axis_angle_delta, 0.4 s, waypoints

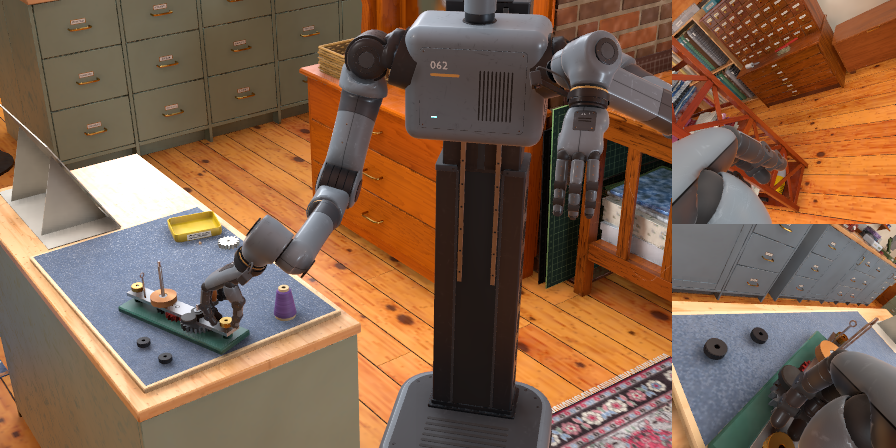R 503 -430 71, 2 1 -100, -16 -99 -1, 27, tips 17 24 124, 25 68 124, 6 68 124, -13 41 62. L 565 218 443, 0 1 -100, -100 1 0, 96, tips 17 13 122, 29 -106 123, 6 -107 125, -18 -107 121. Base. Camera 1977 253 1094, -85 -26 -45, -27 96 -3

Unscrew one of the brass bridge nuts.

right position: 0.0 0.3 0.0; rotation: -0.03 0.14 -0.99 7.6; gripper: 2.7; thumb: 0.0 0.1 0.0; index: 0.0 0.0 0.0; middle: 0.0 0.0 0.0; ring: 0.0 -0.1 0.3
left position: 0.0 0.0 0.0
base: 0.0 0.0 0.0
